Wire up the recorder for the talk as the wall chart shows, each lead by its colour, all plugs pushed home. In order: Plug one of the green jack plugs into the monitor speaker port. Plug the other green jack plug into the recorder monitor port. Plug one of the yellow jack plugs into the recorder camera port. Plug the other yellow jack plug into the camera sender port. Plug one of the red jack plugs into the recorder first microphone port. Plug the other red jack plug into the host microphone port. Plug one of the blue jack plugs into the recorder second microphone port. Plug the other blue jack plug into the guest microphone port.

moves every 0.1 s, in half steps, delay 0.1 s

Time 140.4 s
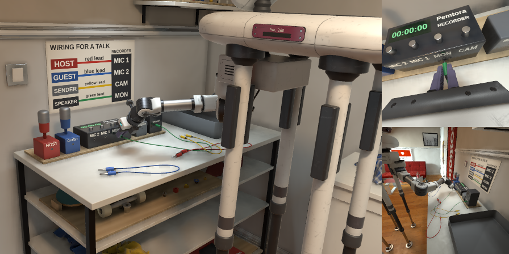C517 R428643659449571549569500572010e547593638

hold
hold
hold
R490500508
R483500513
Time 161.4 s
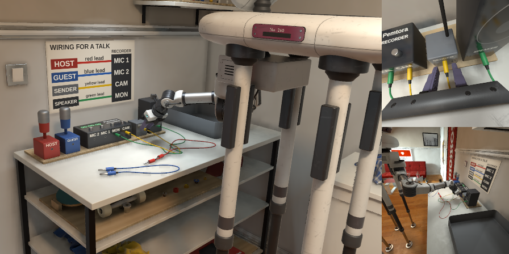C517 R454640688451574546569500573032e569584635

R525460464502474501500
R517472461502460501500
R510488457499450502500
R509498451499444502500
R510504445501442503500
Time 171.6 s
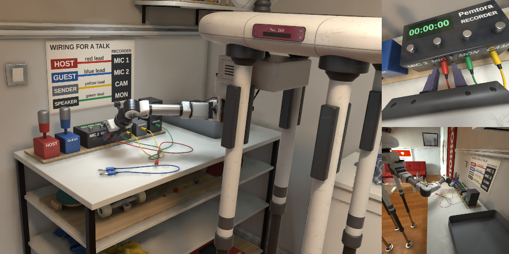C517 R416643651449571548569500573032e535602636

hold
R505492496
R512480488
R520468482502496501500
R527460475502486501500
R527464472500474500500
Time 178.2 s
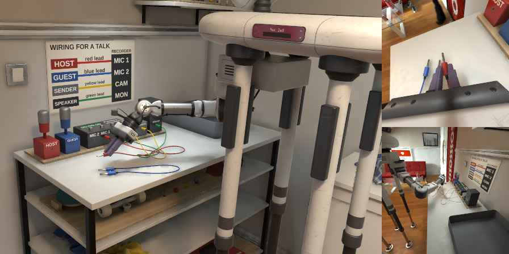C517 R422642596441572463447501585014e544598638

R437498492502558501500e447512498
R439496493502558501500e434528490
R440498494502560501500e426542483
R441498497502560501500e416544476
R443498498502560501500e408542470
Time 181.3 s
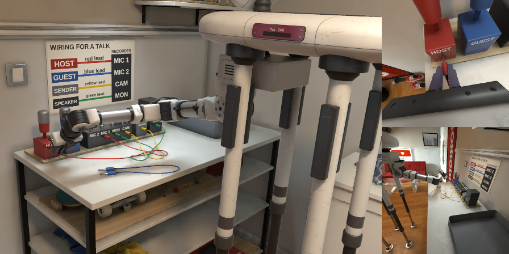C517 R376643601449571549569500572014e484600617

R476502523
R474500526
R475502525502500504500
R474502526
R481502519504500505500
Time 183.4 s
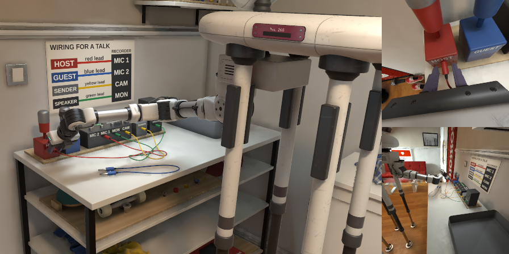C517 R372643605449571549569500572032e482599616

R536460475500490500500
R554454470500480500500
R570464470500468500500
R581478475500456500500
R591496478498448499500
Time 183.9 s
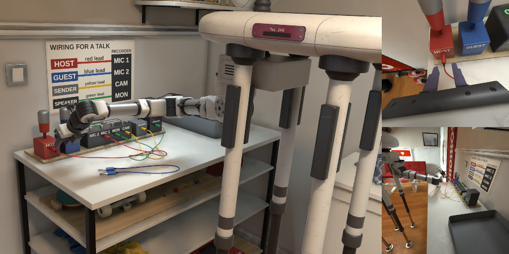C517 R385634598441570540556500583032e496597627

R596506481498444499500e629498558
R598514485500442500500e637496549
R602516487500442500500e640488539
R606518488498442499500e642480529
R609520487498442499500e641470519
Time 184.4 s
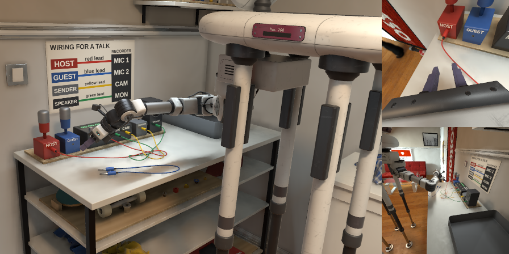C517 R413636593430571503504499600032e531595638

R606524488499444502500e629452509
R600526491499450502500e611438503
R579520494498462499500e578442499
R553514497498474499500
R526508500498486499500
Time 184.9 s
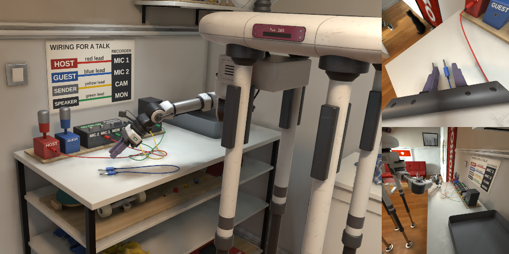C517 R434641591433571477468500595032e556584638

hold
R501500498
hold
R498502499
R485520498
R473538495
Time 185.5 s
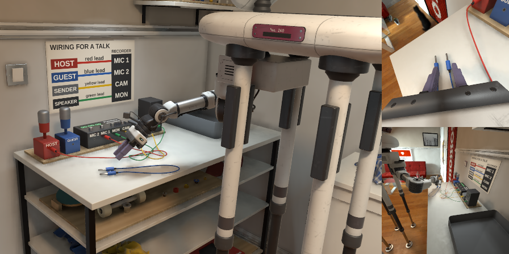C517 R436642591434571474464500593032e555584638

R471546494
R477544495
R488536497
R496528500
R500516500
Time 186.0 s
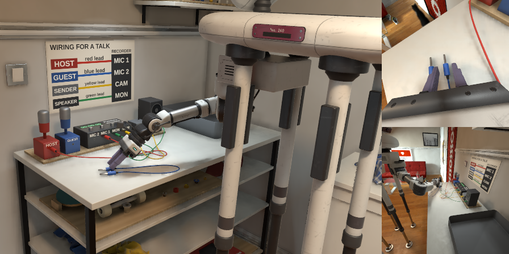C517 R430653590434571474464500593032e550592638

R500508500
hold
hold
R500502500500502500468
hold
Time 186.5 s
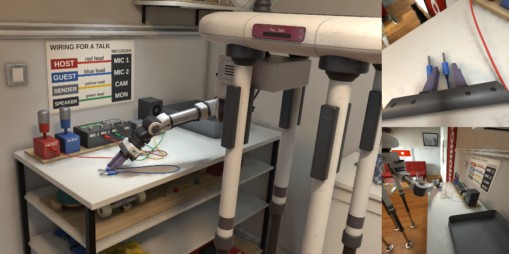C517 R430655590434571475464500593032e550593638

hold
hold
hold
hold
hold
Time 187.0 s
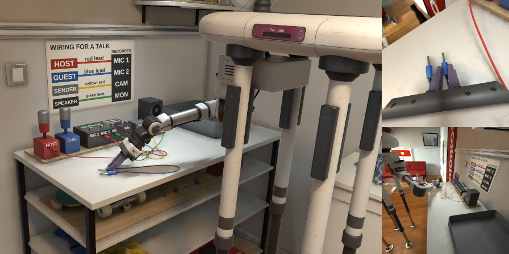C517 R430655590434571475465500594014e550594638

hold
R500484500
R500468500500502500500
R498454503500512500500
R498450508500524500500
R494462517501538498500e503530495
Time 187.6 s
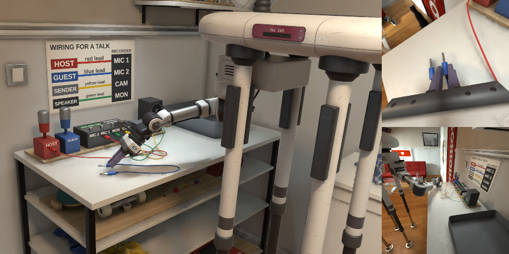C517 R430648590433571479470500595014e551593638

R493478526501550498500e495552490
R488490539500558500500e484560488
R483494555502560501500
R478494571502560501500
R476496581500560500500
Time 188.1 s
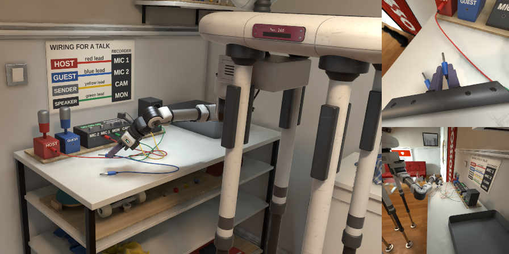C517 R427643600431571512516500599014e546606635

R473494589500560500500
R471494593503558499500
R466496594503552499500
R460500588500542500500e445500497
R465504568500528500500e459496498
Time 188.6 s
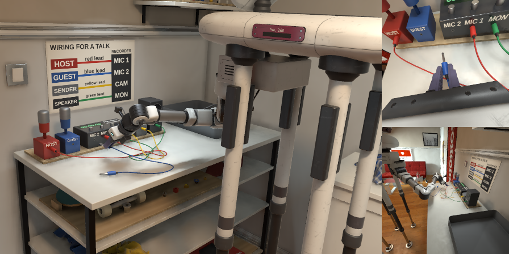C517 R420641624445571544562500579014e533610634

R474508543500514500500e471494498
R486506519e487498499
hold
hold
hold
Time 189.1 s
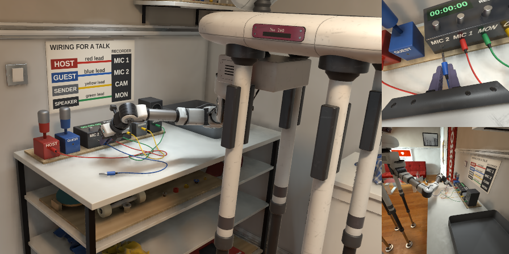C517 R415642631449571549569500572014e530609634

R492502509
R485504517
R481502519
R483500516
R487500510
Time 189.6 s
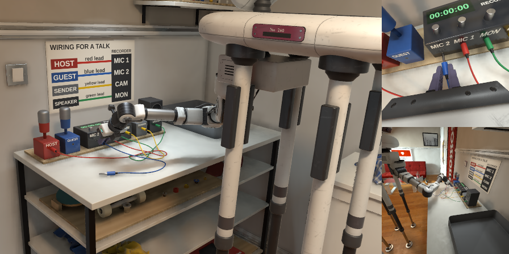C517 R412643635449571548569500572014e528609634

R489500510
R493500507
R494500506
hold
hold
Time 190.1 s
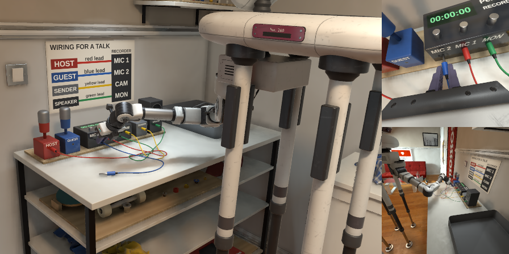C517 R410643637449571548569500573014e526609633

R500500500
hold
R499500502
R490500508
R481500516
R476500520503500499500
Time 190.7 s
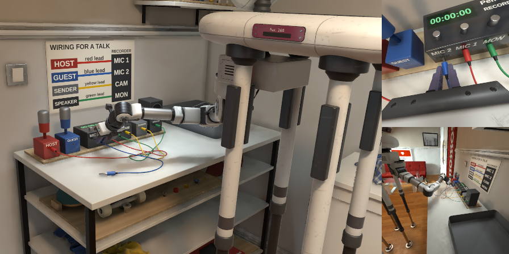C517 R409643638449571548569500572014e525608633

R474502524
R477502521502498504500
R479502520
R484502514
hold
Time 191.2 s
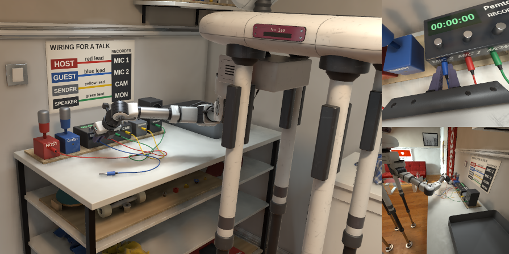C517 R406643641449571549569500573014e523608633

R488500512502500504500
hold
hold
R495500504502500501500
R504500498
R505500496
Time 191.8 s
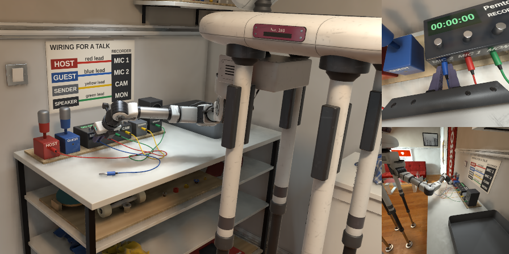C517 R406643641449571549569499572014e523608633

hold
R502498497498500499500
hold
hold
R504500498500500500518
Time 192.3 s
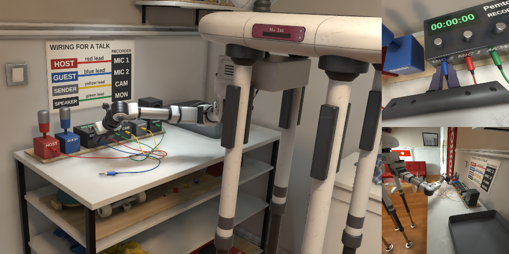C517 R406643641449570549569499573014e523608633

hold
hold
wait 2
R501500498
R501498498
R508486491
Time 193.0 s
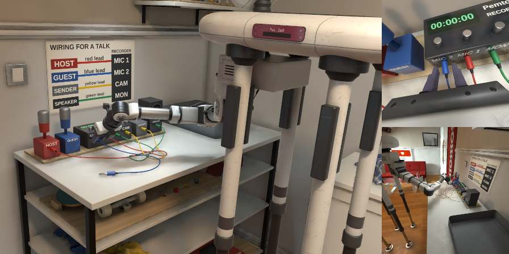C517 R406643640449571549569499573032e524608633

R518474483500498500500
R529462468500490500500
R537456455500480500500
R539464440500466500500e557480514
R539478433500452500500
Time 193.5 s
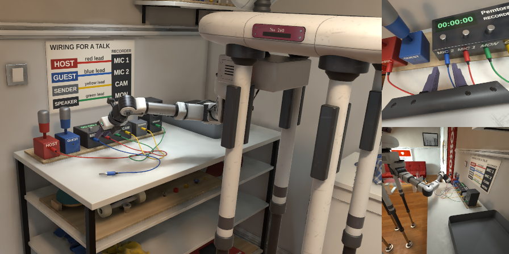C517 R414634631442570541558499582032e532605636

R538494427500444500500
R537504421500442500500
R537512417498442499500
R540514412498442499500
R547520404500440500500
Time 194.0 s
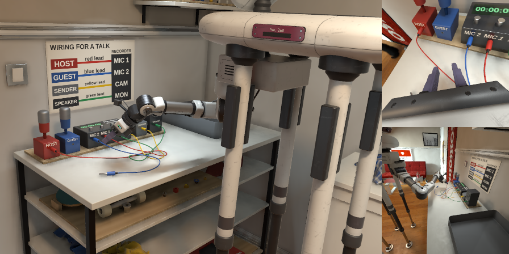C517 R423635610430571509511499599032e548602636

R551524398500440500500e547480501
R554526397498444499500e537476501
R554526401498448499500e528480501
R543520423497460501500e519484500
R529514450497472501500
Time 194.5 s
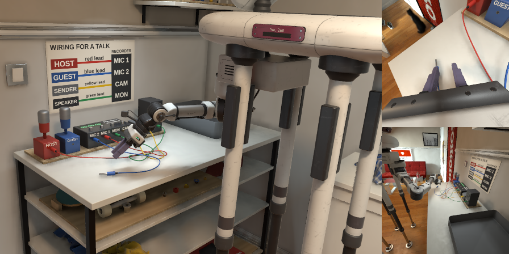C517 R436641585434571476466500594032e557598636

R516508474500486500500
R505504491
hold
hold
hold
R488520493500508500500
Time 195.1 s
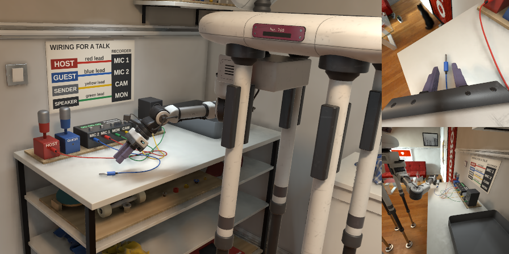C517 R438642582435571472460500592032e558597636

R478540486498516499500
R474550484498520499500
R481548488500518500500
R490538494502512501500
R497528498
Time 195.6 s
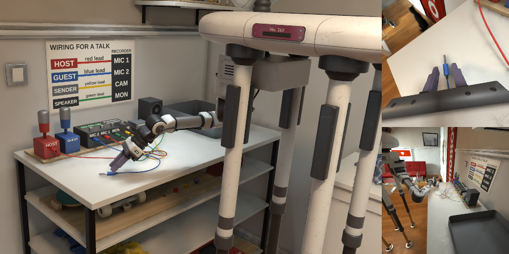C517 R433652579432571481473500596032e553612632

R500516500
R500508500
hold
hold
R500506500498500499468
hold
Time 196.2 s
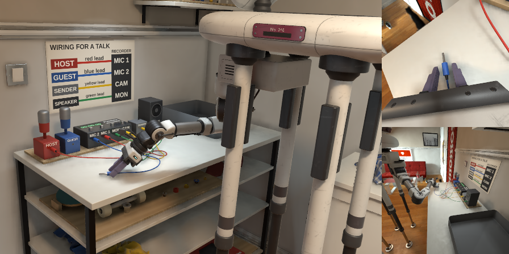C517 R433655579432571482474499596032e553613631

hold
hold
hold
hold
hold
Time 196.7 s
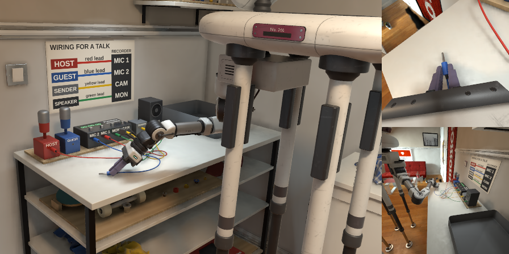C517 R433655580431570482474499597014e553613631

hold
R500490496
R500474496499502497500
R493456503500510500500
R489450510500520500500
R477460521500534500500
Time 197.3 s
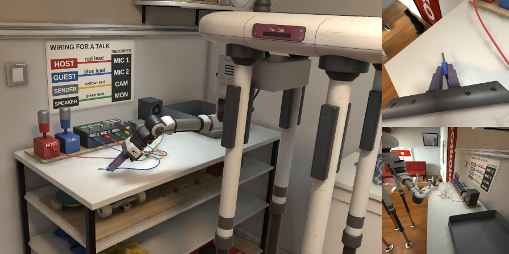C517 R432647580431571487481500598014e551612632

R465474530500546500500
R453488542500552500500e433536487
R444492550500554500500
R438494556500556500500
R437494557500556500500
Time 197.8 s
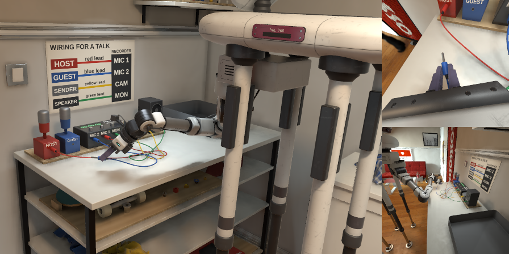C517 R420643592432571518526501597014e534621629

R433494562503556499500
R429494566503554499500e402490484
R429498566501548498500e409456498
R432500564500538500500e423426511
R448504550502524501500e448442508
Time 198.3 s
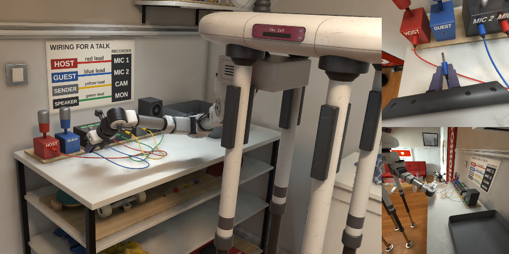C517 R401642610447571547566500575014e510614627

R466508533502512501500e472476499
R483508516
hold
hold
hold
R489500507
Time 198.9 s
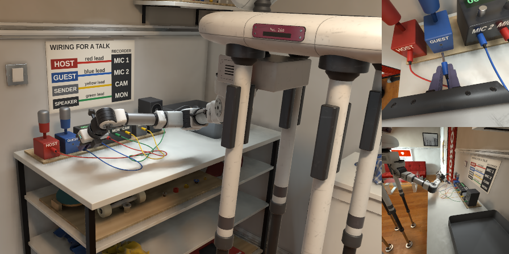C517 R398643613449571549569500573014e507611627

R481500516
R480500518
R481500516
R483498513
R487500513
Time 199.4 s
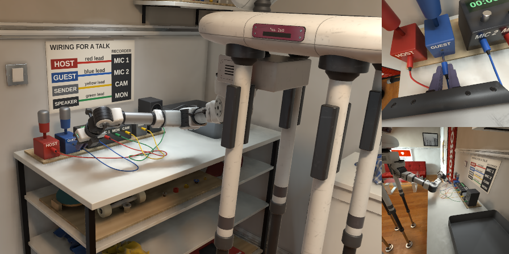C517 R393643616449571549569500573014e504610626

R483500516
R475500522
R475500522
R475502522501498503500
R475502522502498504500
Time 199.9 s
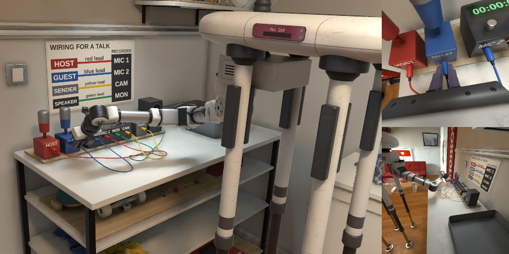C517 R389643620450571549569499572014e502609626

R476502520
R485502512
hold
hold
R495500504
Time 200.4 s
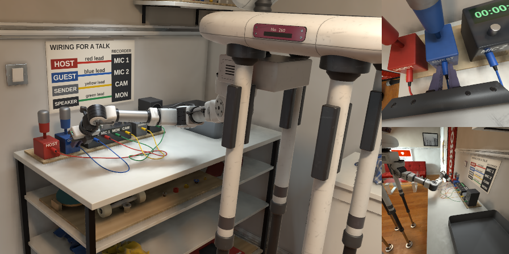C517 R387643622449571549569499573014e501608625

R502500497501498503500
R503500495
R503498495500500500500
hold
hold
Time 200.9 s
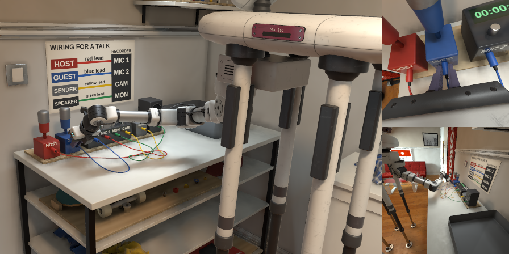C517 R387643622449571549569500573014e502609626

R502498497500498500518
hold
hold
hold
R503500499
hold
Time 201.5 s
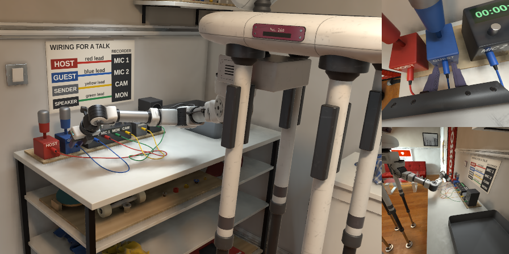C517 R388643621448571548568500573032e502609626

R503498499
R510488492
R520472486
R540454480
R562442479
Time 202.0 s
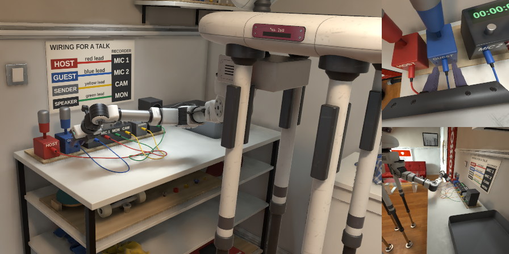C517 R391639620448570548568500573032e504607627

R587440488
R603446500
R610450511
R613452515
R609456518e591484521
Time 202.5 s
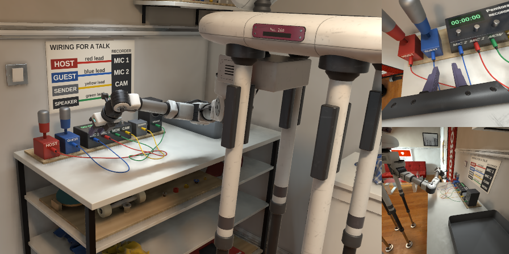C517 R415625618448570548568500573032e524605634

R601460515
R577470512
R551480508
R526492504
R508498502
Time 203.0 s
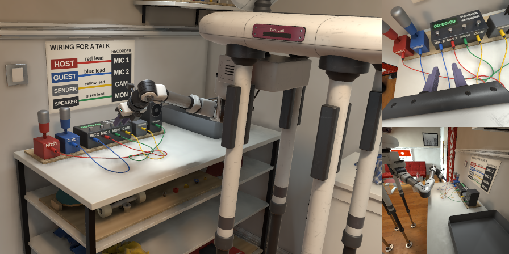C517 R435616621448570548568500573032e540603636

hold
hold
hold
hold
hold
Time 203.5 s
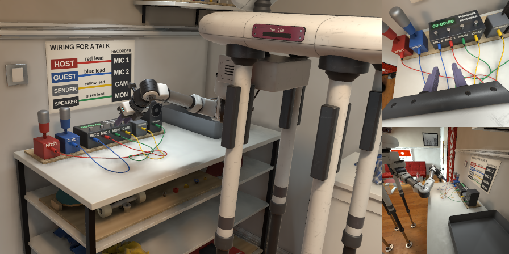C517 R436616621448571548568500573032e540603636

hold
hold
hold
hold
hold
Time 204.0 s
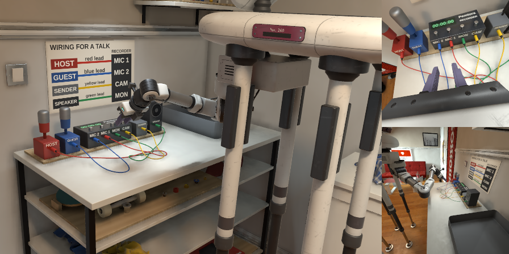C517 R436616621448571548568500573032e540603636

done
